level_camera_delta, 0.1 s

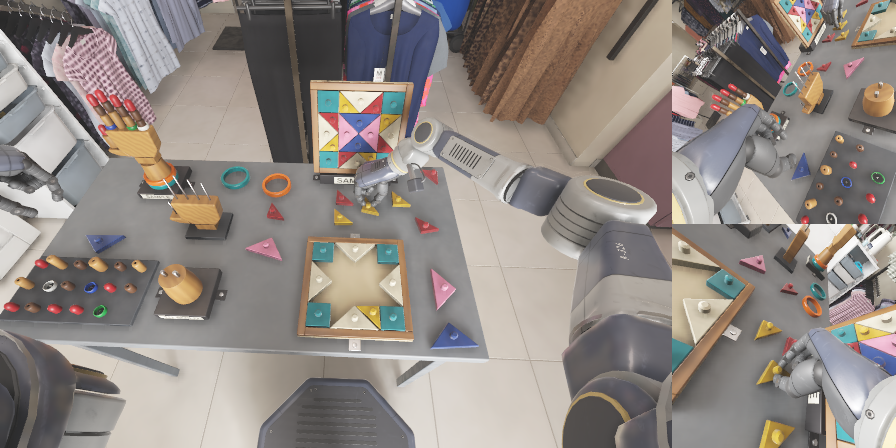R 84 591 484, 0 100 0, -99 0 15, 3, tips 15 33 124, 16 58 125, 7 44 73, -10 40 65, -21 39 59. L -513 397 322, 0 100 0, -60 0 -80, 14, tips 15 -27 124, 15 -68 125, 7 -44 74, -10 -40 66, -21 -39 59. Base. Head 2 55. Camera 617, 0 82 57, 100 0 0

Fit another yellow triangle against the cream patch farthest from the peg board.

R500500500500500500497t501513497i502488496m500500497r500500497l500500498 L500500500t500500500i500500500m500500500r500500500l500500500 B500500500
